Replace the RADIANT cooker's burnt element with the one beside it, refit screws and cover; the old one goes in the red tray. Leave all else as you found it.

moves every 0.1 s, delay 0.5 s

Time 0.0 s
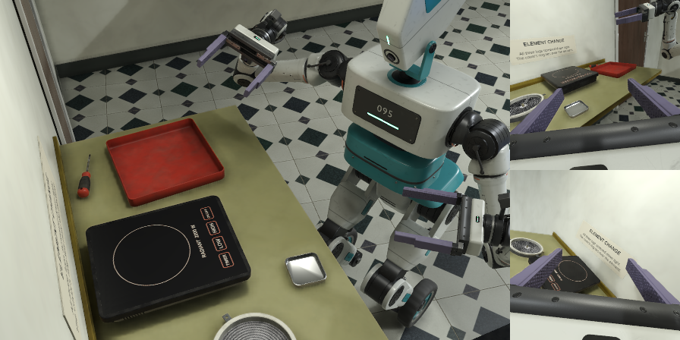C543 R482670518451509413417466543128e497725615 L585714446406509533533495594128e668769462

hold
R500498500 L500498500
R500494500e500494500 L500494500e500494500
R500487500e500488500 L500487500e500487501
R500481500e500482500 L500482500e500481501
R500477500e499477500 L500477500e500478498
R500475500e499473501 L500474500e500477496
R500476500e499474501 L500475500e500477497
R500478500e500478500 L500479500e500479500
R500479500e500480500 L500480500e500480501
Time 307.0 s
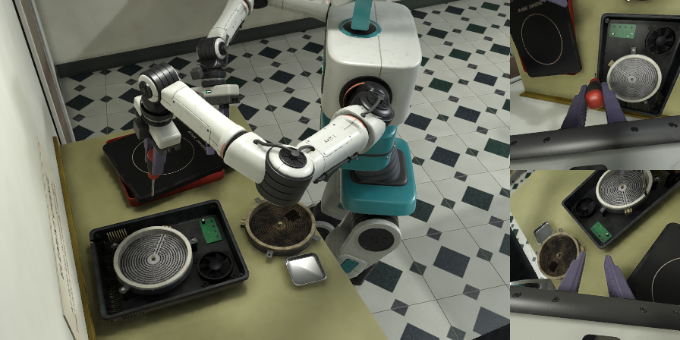C543 R478716506503579439425542551043e507651618 L446696472479595522548530418027e515649408

R495482542492530476505 L516499550505506509500
R495482542491529475500 L516499551505506509500
R495482542490529474503 L516499551504506509500
R495483542489528474500e534499523 L516499551504506509500e480493525
R495483541489526474500 L516498550504506509500e480493528
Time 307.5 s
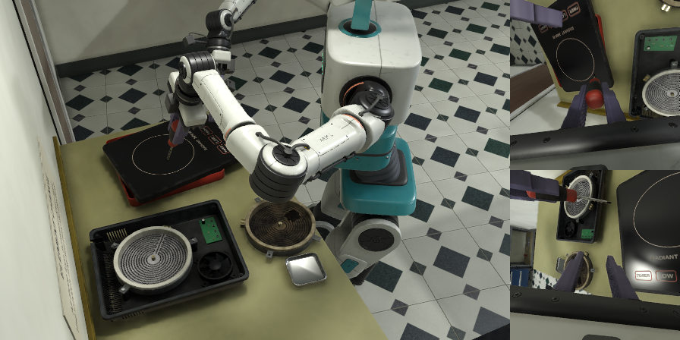C543 R475706529493571430490570571045e523648641 L455696500468588534531544416027e510648412

R495483537490523476500 L515498547504506509500e481494530
R496486531491520480500 L514499543503505509500
R497490523493515485500 L511499533503504507500
R498493516495509490503 L508499523502503504500
R498497507497504495500 L503499511
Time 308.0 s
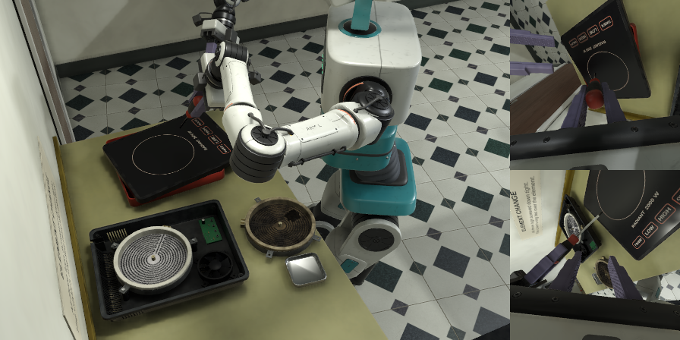C543 R472696553484561423559569542053e542648655 L464696528458579545513554417027e500645425

R500500502499501498500
hold
R500500500
L500500500500500501500
hold
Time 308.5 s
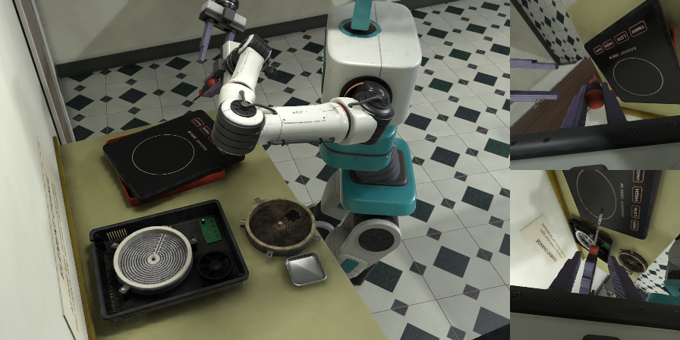C543 R471690566478555420585551512053e550649659 L470695546452571552500559419027e493644437

hold
hold
R498505493
R497510486
R495513481
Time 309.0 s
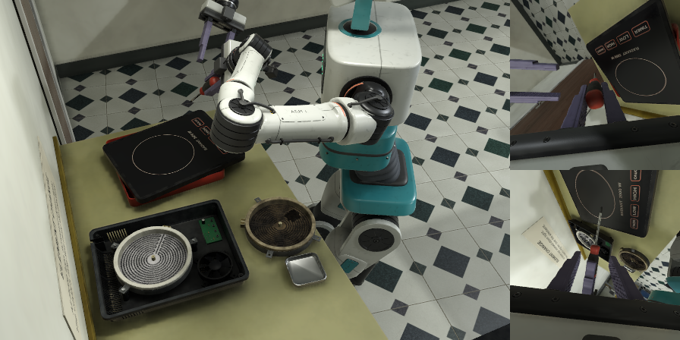C543 R471690566479555419586550512056e550649659 L470695547452571552500559419027e493644437

R494515478
R494517477
R495516477
R495514481
R496510485
